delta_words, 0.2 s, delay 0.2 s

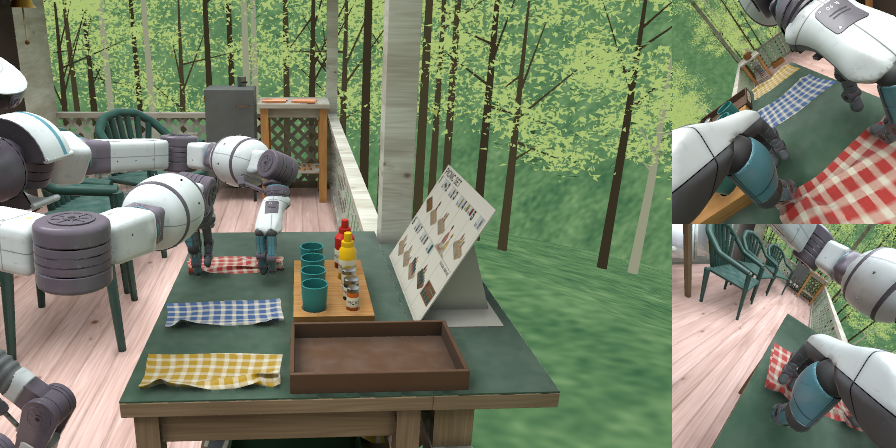R -340 595 1483, 0 100 1, -3 -1 100, 34, tips 22 31 153, 30 85 155, 6 85 155. L -168 595 1492, 0 100 0, -2 0 100, 35, tips 21 -30 153, 30 -86 155, 6 -85 155. Base. Camera 633, 0 31 95, 100 -1 0

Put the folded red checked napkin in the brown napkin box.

R up 26 tipaway 0 close 1t500500500i500500500m500500500 L up 26t500500500i500500499m500499500
